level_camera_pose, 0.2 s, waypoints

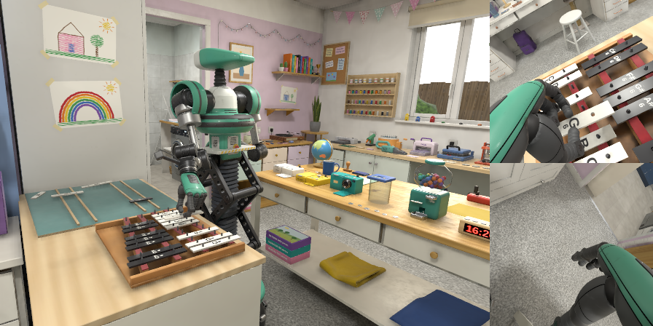R -193 378 2002, 27 96 -5, -74 24 63, 96, tips 15 -12 123, 21 106 124, 4 106 125, -13 107 122, -28 104 102. L -183 367 920, -20 97 -14, -60 -1 80, 8, tips 18 -31 107, 19 -62 109, 6 -45 63, -10 -43 56, -22 -42 51. Base. Camera 442, 1 20 98, 100 -3 0
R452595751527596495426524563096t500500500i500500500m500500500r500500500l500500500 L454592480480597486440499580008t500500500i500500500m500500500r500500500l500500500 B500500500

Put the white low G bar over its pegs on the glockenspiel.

R452595750 L461594476480597486440500580000t500490494i501511494m500501501r500501500l501500501
